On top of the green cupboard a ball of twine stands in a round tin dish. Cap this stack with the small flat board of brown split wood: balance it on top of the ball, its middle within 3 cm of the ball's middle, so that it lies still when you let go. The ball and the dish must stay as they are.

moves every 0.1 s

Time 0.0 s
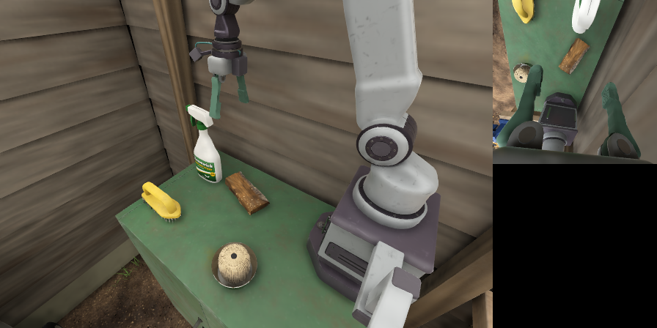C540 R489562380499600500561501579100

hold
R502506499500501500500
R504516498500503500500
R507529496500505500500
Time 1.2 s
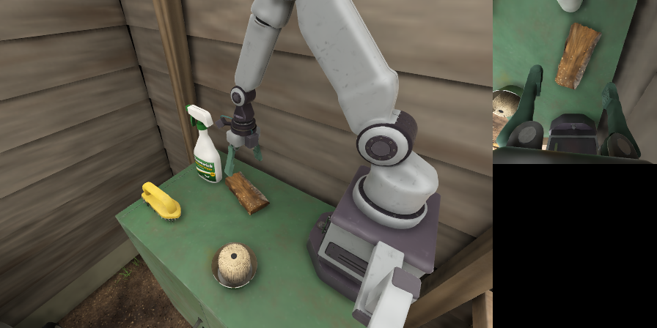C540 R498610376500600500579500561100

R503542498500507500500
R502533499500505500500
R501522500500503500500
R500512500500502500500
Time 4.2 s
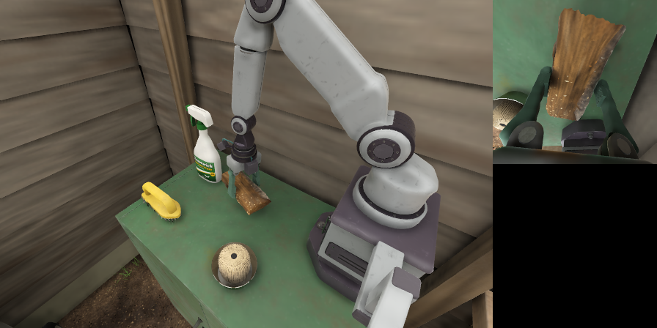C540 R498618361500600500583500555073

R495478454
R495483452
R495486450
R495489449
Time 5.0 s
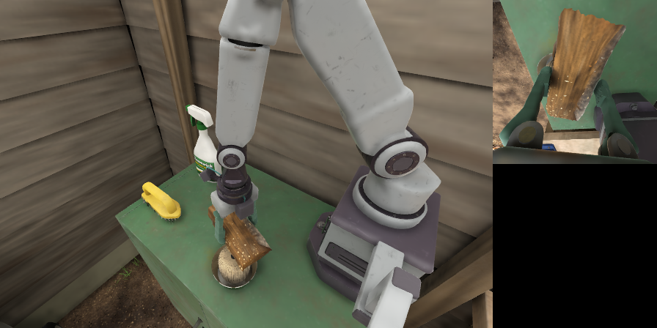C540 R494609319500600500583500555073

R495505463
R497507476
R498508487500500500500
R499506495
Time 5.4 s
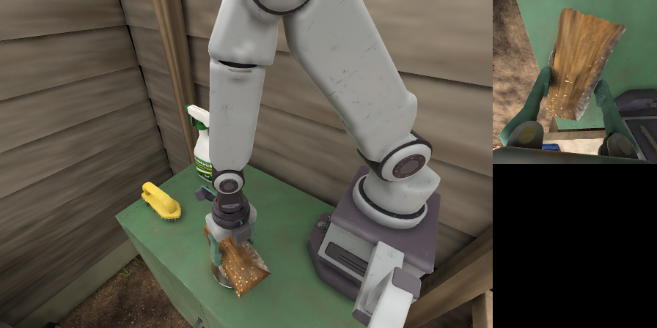C540 R493612310500600500583500555073

hold
R500500500
hold
R500500500
R500505499
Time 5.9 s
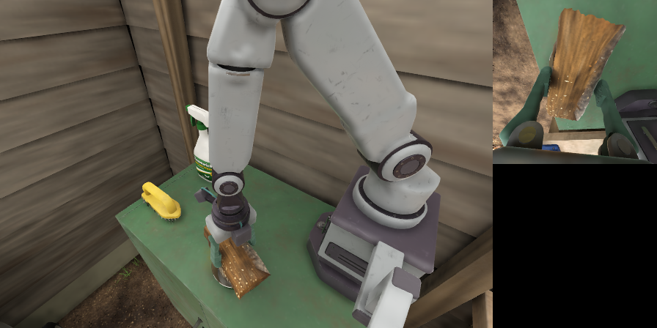C540 R493613310500600500583500555073

R500510498
R499510499
R500507500
R500503500
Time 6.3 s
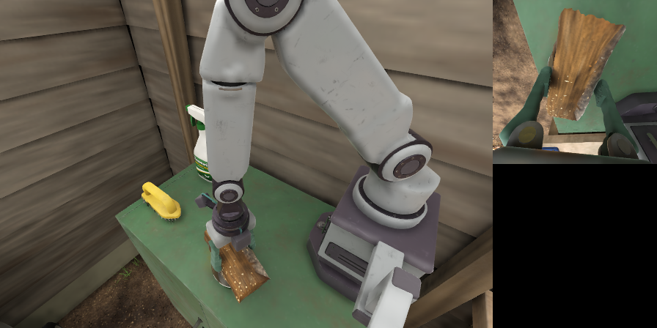C540 R493617310500600500583500555073

hold
hold
R500501500500500500527
hold
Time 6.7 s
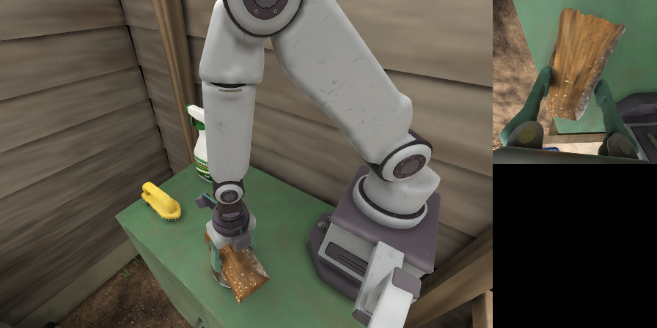C540 R493617310500600500583500555074

hold
hold
hold
hold
R500494500
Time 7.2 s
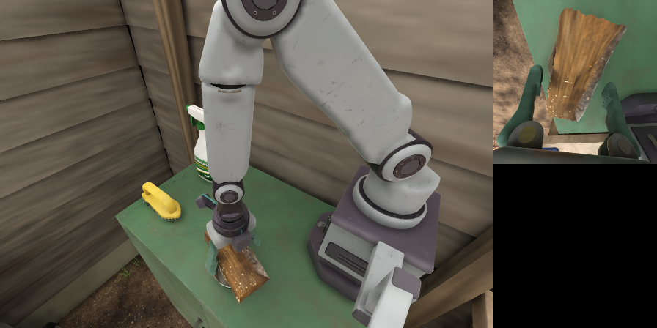C540 R493617310500600500583500555100

R500483500
R500470500
R500458500
R500455500
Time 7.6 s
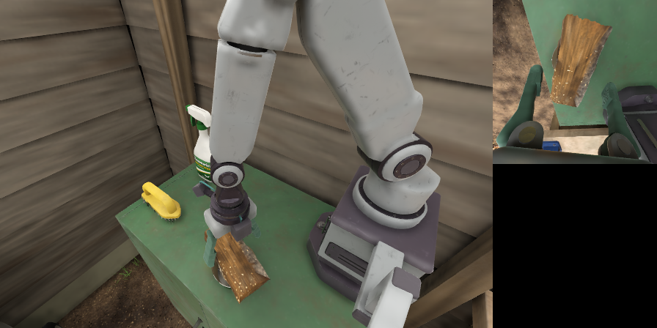C540 R493605310500600500583500555100

R500461500
R499474500
R499488500
hold
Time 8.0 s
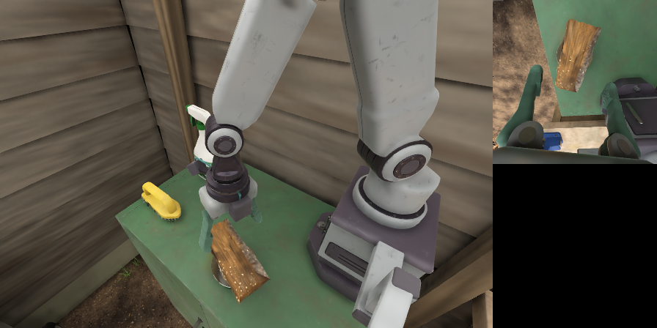C540 R493593310500600500583500555100

hold
hold
hold
hold
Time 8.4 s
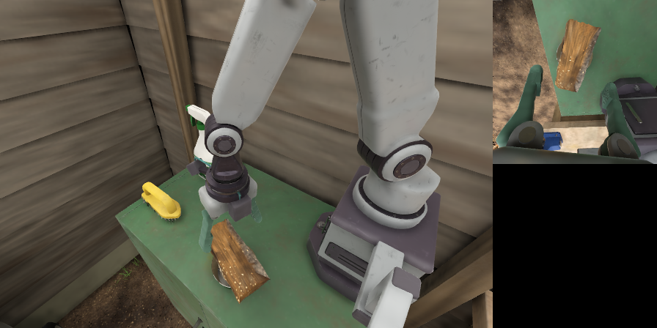C540 R493593310500600500583500555100

hold
hold
hold
hold
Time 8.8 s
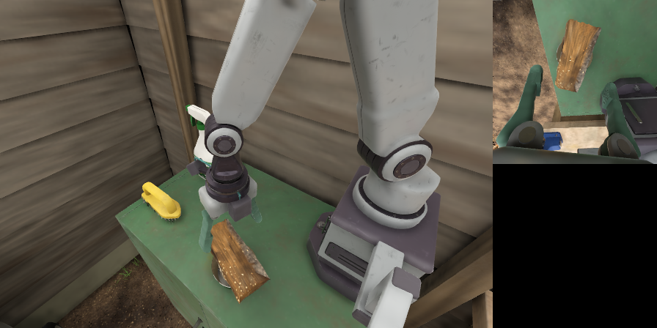C540 R493593310500600500583500555100

done
